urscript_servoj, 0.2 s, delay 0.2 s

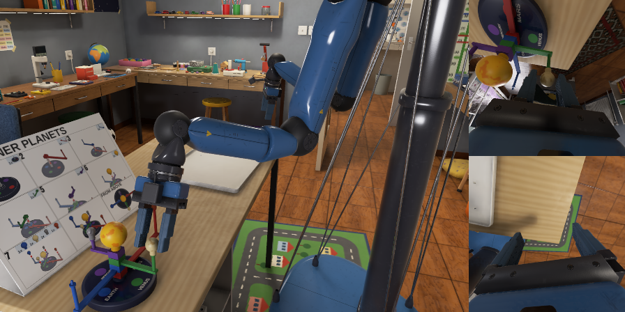R joints 12 4 111 0 -106 133, 476 -298 139, 16 -3 -99, 56 -82 12, 94. L joints 57 10 97 -19 -86 42, 290 667 128, -8 47 -88, -98 -19 -1, 39. Torso joints 688. Base. Camera -106 1075 535, 44 -81 -38, -88 -48 2
servoj([0.2076, 0.0764, 1.9411, 0.0038, -1.8492, 2.3270]) # right
rq_move(0) # right
servoj([0.9898, 0.1787, 1.6982, -0.3335, -1.5031, 0.7305]) # left
rq_move(150) # left
set_torso([0.688])
set_base([0.000, 0.000, 0.0000])

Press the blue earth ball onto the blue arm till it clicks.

servoj([0.2084, 0.0764, 1.9407, 0.0043, -1.8489, 2.3263]) # right
servoj([0.9582, 0.1536, 1.7973, -0.3350, -1.5789, 0.7108]) # left
set_base([0.000, 0.000, -0.0003])
